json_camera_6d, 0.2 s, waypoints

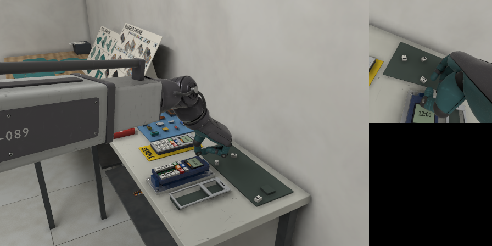R 69 87 832, -11 82 56, 97 -3 23, 2, tips 17 32 104, 18 63 105, 6 36 86, -9 31 78, -18 32 70. Base. Camera 479, 1 -90 -43
{"arm": {"position": [0.069, 0.087, 0.832], "rotation": [-0.207, -0.570, 0.795, 0.972, -0.026, 0.235], "gripper": 0.002, "thumb": [0.017, 0.032, 0.104], "index": [0.018, 0.063, 0.105], "middle": [0.006, 0.036, 0.086], "ring": [-0.009, 0.031, 0.078], "little": [-0.018, 0.032, 0.070]}, "base": [0.000, 0.000, 0.000]}

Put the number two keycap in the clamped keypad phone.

{"arm": {"position": [0.082, 0.093, 0.841], "rotation": [0.034, -0.569, 0.821, 0.997, 0.072, 0.009], "gripper": 0.002, "thumb": [0.017, 0.032, 0.104], "index": [0.018, 0.063, 0.105], "middle": [0.006, 0.036, 0.086], "ring": [-0.009, 0.031, 0.077], "little": [-0.018, 0.032, 0.070]}, "base": [0.000, 0.000, 0.000]}
